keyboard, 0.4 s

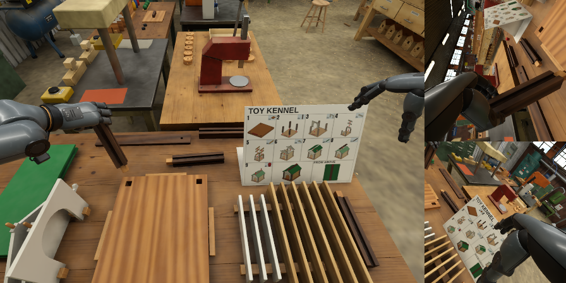R 378 315 345, 0 100 -1, -42 0 91, 96, tips 17 -13 122, 29 106 123, 6 107 125, -18 107 121. L -357 440 464, -19 77 61, -91 10 -41, 28, tips 17 -25 123, 26 -70 125, 6 -68 125, -15 -68 121. Base. Head 0 49. Camera 699, 0 75 66, 100 0 0

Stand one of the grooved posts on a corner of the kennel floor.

L> d37 f1 s27 i7 e11 j9 x15
